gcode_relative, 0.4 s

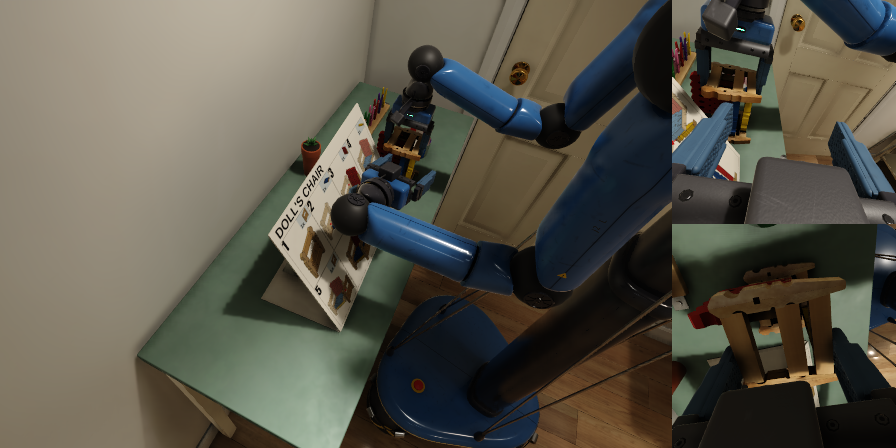R 452 -86 136, 0 0 -100, -97 -22 0, 83. L 365 74 217, 0 -98 -22, -99 -3 12, 94. Base. Camera 151 667 784, 34 -52 -79, -79 -61 6

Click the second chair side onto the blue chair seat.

T1 G91 G1 X-0.2 Y0.1 Z-5.3 A0.3 B-0.1 C0.5 S73.7
